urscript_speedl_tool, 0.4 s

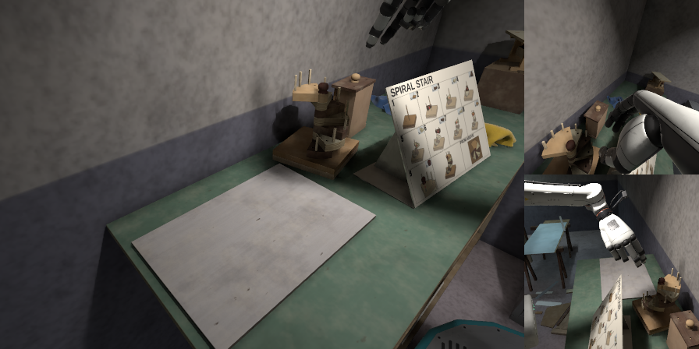R 266 133 759, -31 91 28, 59 -5 81, 42, tips 21 35 176, 34 98 178, 9 98 178, -14 57 94, -30 56 84. Base. Camera 1349, 0 56 83, 100 1 0

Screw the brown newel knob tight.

halt
